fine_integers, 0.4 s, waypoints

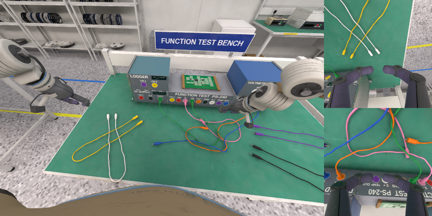R 467 -288 949, 45 2 -89, -6 100 0, 18, tips 0 -18 130, 0 17 130. L 367 372 1043, 29 -3 -96, 10 99 0, 19, tips 0 18 130, 0 -17 130. Base. Camera 96 8 1384, 64 6 -77, 10 -99 0
46685,-28768,94907,-798,26694,144,1838,0,-1791,12960,0,1707,13046,36675,37204,104322,1441,28424,-237,1865,0,1822,12989,0,-1702,13044,0,0,0

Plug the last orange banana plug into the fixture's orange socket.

45067,-20348,92306,-1103,26619,253,1805,0,-1791,12964,0,1648,13031,36689,37340,104262,1443,28425,-253,1854,0,1794,12972,0,-1729,13058,-1,-54,-1
